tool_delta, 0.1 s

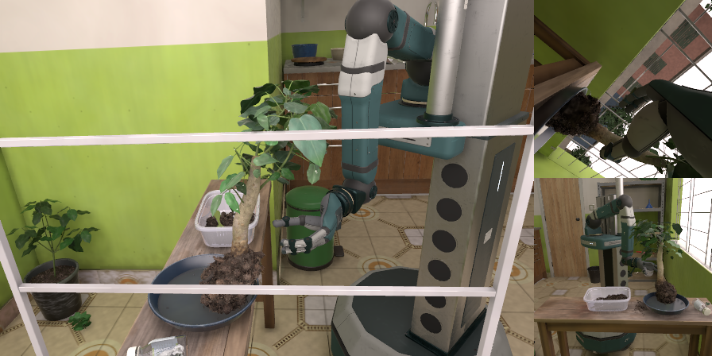R 16 385 640, -98 6 -16, 16 0 -99, 72, tips 15 3 125, 24 90 126, 7 90 126. Camera 509, -2 38 93, 100 4 0

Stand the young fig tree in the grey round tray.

R518492470497499500506t500497500i500503500m500504500
